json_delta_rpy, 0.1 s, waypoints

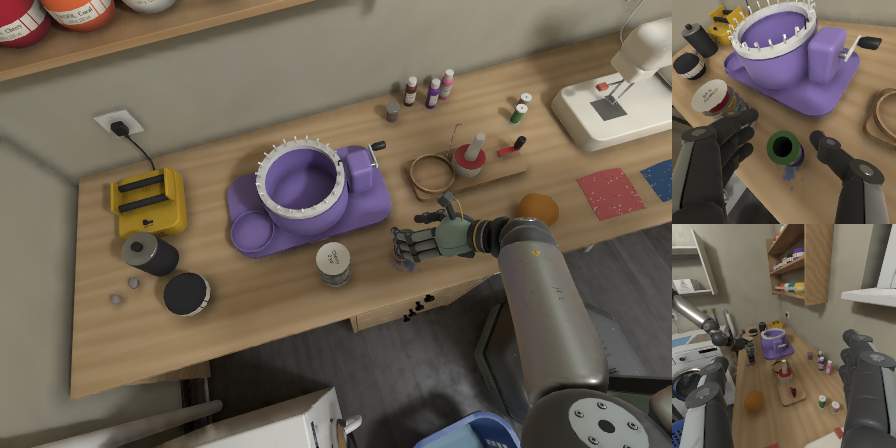R 517 -96 463, 30 95 -7, 95 -30 -1, 126, tips 0 -75 145, 23 74 147, 0 74 147, -23 74 147. L 435 546 153, 53 55 -64, 52 -81 -27, 64, tips 0 39 145, 23 -37 147, 0 -42 146, -23 -44 146. Camera 207 730 834, 39 -4 -92, -27 -96 -7

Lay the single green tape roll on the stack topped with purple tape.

{"right": {"position": {"x": -0.3, "y": -1.1, "z": -0.1}, "rotation": {"roll": 0.1, "pitch": 0.0, "yaw": 0.0}}, "left": {"position": {"x": 0.3, "y": -0.9, "z": 55.2}, "rotation": {"roll": 0.0, "pitch": 0.0, "yaw": 0.8}, "grip": 0.53, "thumb": {"thumb_x": 0.0, "thumb_y": 3.0, "thumb_z": -0.1}, "index": {"index_x": 0.0, "index_y": -3.9, "index_z": -0.4}, "middle": {"middle_x": 0.0, "middle_y": 0.6, "middle_z": 0.3}, "ring": {"ring_x": 0.0, "ring_y": 2.0, "ring_z": 0.0}}}
